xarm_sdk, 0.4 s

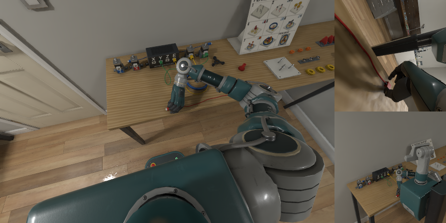R 369 -113 14, 1 53 -85, -100 3 1, 13, tips 14 27 124, 15 67 126, 6 43 74, -10 40 66, -22 39 60. Base. Camera 111 -20 563, 41 -11 -91, -27 -96 0
arm.set_servo_cartesian([368.6, -112.6, 14.4, 179.1, 31.9, -92.3])
arm.set_gripper_position(116)
arm.move_thumb(14.4, 26.9, 124.4)
arm.move_index(15.3, 66.8, 125.5)
arm.move_middle(6.5, 43.2, 73.8)
arm.move_ring(-9.8, 40.2, 66.0)
arm.move_little(-21.5, 38.6, 59.8)
base.move(0.0, 0.0, 0.0)

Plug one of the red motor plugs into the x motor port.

arm.set_servo_cartesian([369.7, -112.4, 13.9, 179.0, 31.9, -92.3])
arm.set_gripper_position(45)
arm.move_thumb(15.4, 31.9, 124.3)
arm.move_index(15.3, 59.9, 125.6)
arm.move_middle(6.4, 42.5, 73.4)
arm.move_ring(-9.9, 39.5, 66.0)
arm.move_little(-21.3, 38.6, 59.8)
